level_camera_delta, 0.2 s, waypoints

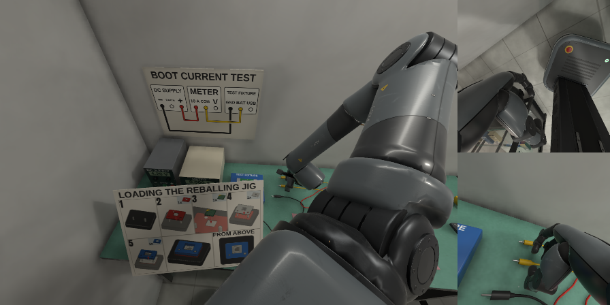R 264 637 444, -15 99 2, 43 5 90, 12, tips 17 26 107, 26 65 109, 6 44 75, -13 41 66. L -200 721 -197, 92 39 -4, 38 -85 36, 29, tips 17 -15 108, 27 -77 109, 6 -44 75, -13 -40 67. Base. Head -43 45. Camera 1445, 0 70 71, 100 0 0

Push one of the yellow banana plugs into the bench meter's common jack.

R499517504500497500491t501507498i500493497m500500497r500500497 L500500500500500501501t500499500i500500500m500500500r500501500 B500500501 E501500
